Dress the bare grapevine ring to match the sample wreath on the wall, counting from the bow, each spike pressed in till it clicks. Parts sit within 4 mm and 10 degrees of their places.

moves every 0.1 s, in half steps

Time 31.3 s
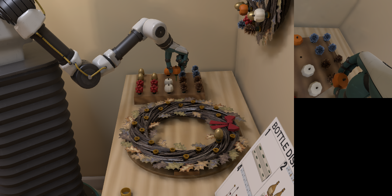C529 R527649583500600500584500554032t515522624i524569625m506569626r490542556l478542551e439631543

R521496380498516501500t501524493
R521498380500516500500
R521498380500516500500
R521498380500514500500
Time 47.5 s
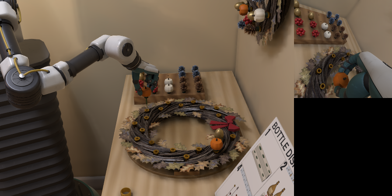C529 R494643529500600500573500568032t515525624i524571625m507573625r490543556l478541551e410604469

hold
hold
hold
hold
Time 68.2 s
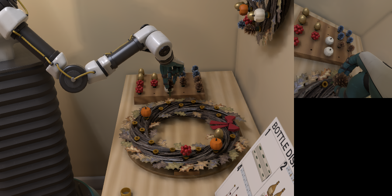C529 R516651554501600500541500591027t515526624i523567625m506568625r490541557l479540552e434623522

R438494390501466502500
R439496392501468502500
R438494390501468502500r500501499
R438494390501468502500
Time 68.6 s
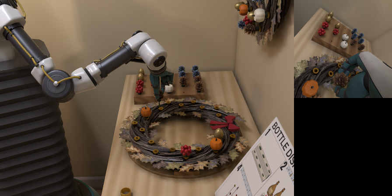C529 R505650533500600500522500598027t515526624i523567625m506568625r490542556l478541551e427619497

R438494390500466500500
R438494390500466500500
R438494390500466500500
R441496393501468502500
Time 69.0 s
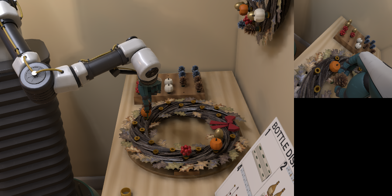C529 R494650513501600500500500600027t515526624i523567625m506568625r490542556l478541551e420604475

R444500398501468502500
R453506414501468502500
R463512435501470502500
R478510466501480502500
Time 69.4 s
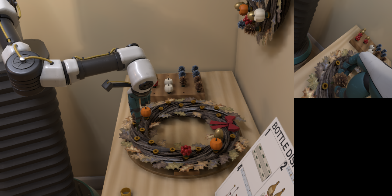C529 R486652497500600501480500598027t515526624i523567625m506568625r490542556l478541551e417592466

Rt500511498i500495499m500494499r500501499l500501500
hold
Rr500501500
Rt500512497i499495499
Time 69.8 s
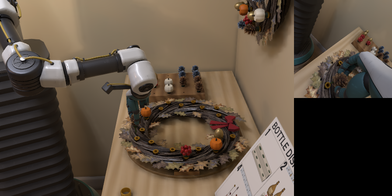C529 R486652497500600500478499597028t515525624i524567625m506569626r490543556l478542551e417592466

R500506500
R501520502
R501532502
R499538503
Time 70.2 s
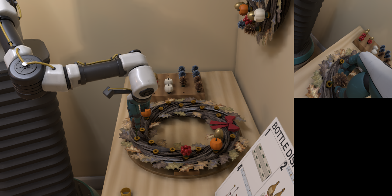C529 R486657496500600501478499598028t514526624i524567625m506569626r490543556l478542551e417596468

R498538501497500499500
R498540501
R499530503
R499516503
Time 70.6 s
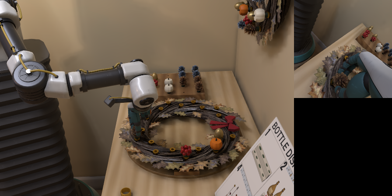C529 R486664496500600500478500598027t514526624i524567625m506569626r490543556l478542551e417602471

hold
Rt501512497i499494498m501493497
Rt501514497i499493498
R498500501t501511498i499494499m500494498
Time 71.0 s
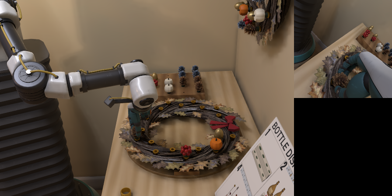C529 R486664496500600500478500598027t514526624i524567625m507569625r490543556l478542551e417602472

Rt500504499i500498500m499498500
Rt500499500i500501500m499501501
R496496502t500497500i500503500m500503500
R495490503t500496500i500504500m500504500
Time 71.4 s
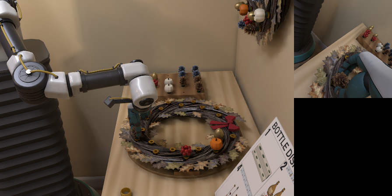C529 R486664496500600500478500598032t514524624i524570625m506571626r490543556l478542551e417602471

R495486503
Ri500503500m500503500r500499501l500499501
Rm500501500r500500503l500500503
Rr500499504l500499504
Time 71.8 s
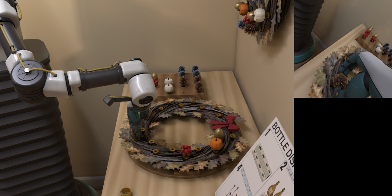C529 R486663497500600500478500598037t514522624i524573626m506574626r490543558l478542553e416601470

Rm500499499r500499503l501498506
Rt501505500i499494500m500494499r500498507l501497506
Rt501509500i499489500m500492499r500498506
Rt501503500i499498500m500498500
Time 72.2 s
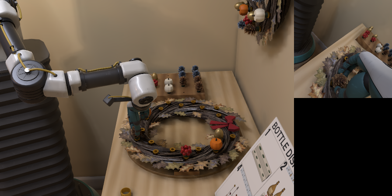C529 R486663497500600500478500598028t515525624i524567626m506569625r490540565l479539559e416601470

Rt501513497i499495498m500494498r499500500l500500499
Rt502524492i499491496m500490496r500500497l501500497
Rt503529489i499486495m500486494
R496502502t503527490r500500497l501501497
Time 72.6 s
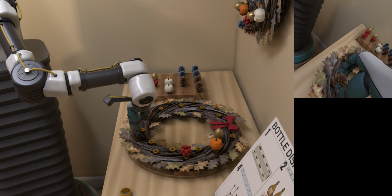C529 R486663496500600500478501598025t515528624i524567625m506569625r490540563l479539557e416601470

R497512503t503528490i498485496m500485495r500500497l501501497
R497518503t503528489m499484494
R496522502t503531488i497484496m499483494r500500497l500500498
R496524502t503532487r500501497l500500498
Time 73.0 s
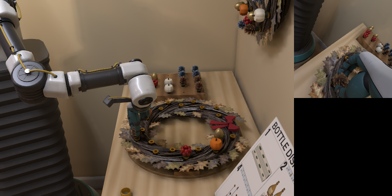C529 R486664496501600499478501597025t514528623i524566625m505568624r490540559l479540554e417602471

Rt504532487i498485495m500484494l500500498
R498514501r500501498l500501498
R499502503
R497494503
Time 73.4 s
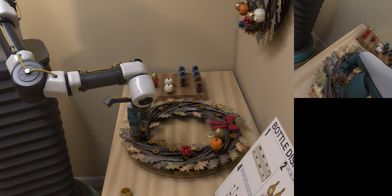C529 R486664496500600499478501598024t515528623i524567625m505568624r490541557l479541552e417602471

R497488503r499501499l500501499
R497486503
hold
hold
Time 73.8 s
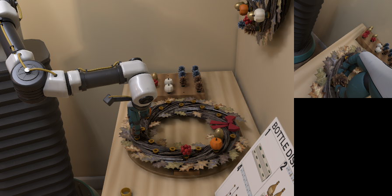C529 R486663497500600499478501598024t514528623i525566625m505568625r490542556l478542551e416601470

R496492502
hold
Rt503524492i498488497m500487496r500501500
R498496501t501508498i499496499m500496499
R498498501t500499500i500501500m500501500r500499500
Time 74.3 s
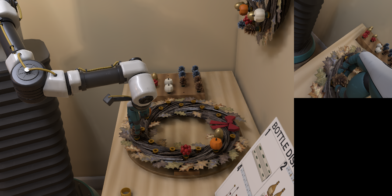C529 R486663497500600499478501598026t514527623i525567625m505569625r490543556l478542551e416600470

Rt500497500i500503500m500503500r500499500
R497492503t500495500i500505500m500505500
R498470510t500493500i499506500m501506500r500500503l500499504
R501450522i499504500m501502500r500499504l500499503
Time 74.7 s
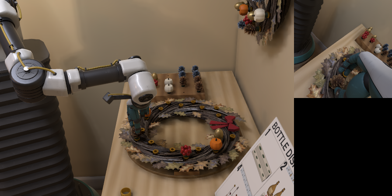C529 R486660497500600499478501598037t514522624i524573625m505575625r490541558l478541553e416600469

R507454558500504500500t501497501r500499508l501498506
R512474596500508500500l500500503
R517492622502510499500l500500503
R519496626500510500500r500500502l500500502
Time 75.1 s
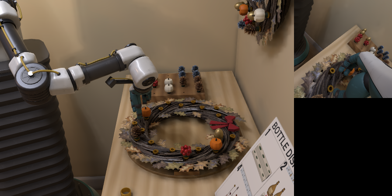C529 R488656514500600500482500598039t515520624i524574625m506574625r490540565l478540557e418604473

R519498626500510500500
R517498627500510500500r500500501
R517498627500510500500l501500501
R517498627500508500500
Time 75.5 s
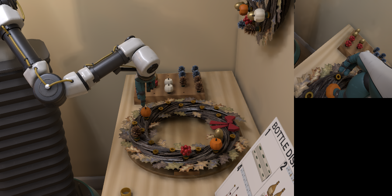C529 R491656538499600500489500599039t515520624i524574625m506574625r490540566l479540559e422619491

R519498626500508500500
R519498626501510497500l500499501
R518498624499510498500
R516498625499510498500
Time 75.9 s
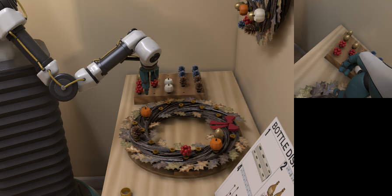C529 R495656561500600500495500600039t515520624i524574625m506574625r490540566l479539560e425629516

R515498623500510500500
R516498625500510500500
R517498622499510498500
R515496623499508498500
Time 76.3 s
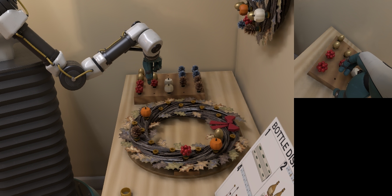C529 R498657584499600500501500600039t515520624i524574625m506574625r490540566l478539560e427629540

R515498623501508497500
R515496623501510497500
R516500620499510498500
R514502617499510498500
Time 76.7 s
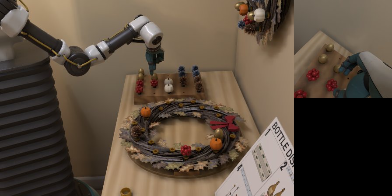C529 R501657607499600499507501600039t515520624i524574625m506574625r490540566l478539560e428623560

R512508598499510498500
R508512574502510499500
R502510539
hold
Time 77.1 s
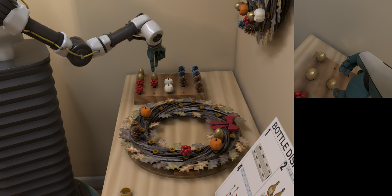C529 R503659620499600500512500599039t515520624i524574625m506574625r490540566l478539560e429617569

hold
hold
R498496501499500498500
hold
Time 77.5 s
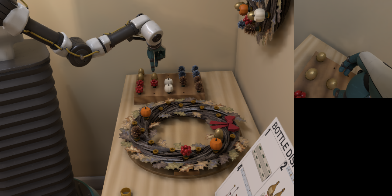C529 R503659619500600500512500599039t515520624i524574625m506574625r490540566l478539560e429617569

hold
hold
R498516501t500504500i500499500m500498500
R498536501t501512498i499495499m500494498r500500498l501501498
R496550500t500505499i500498499m500498499r501500500l501500500
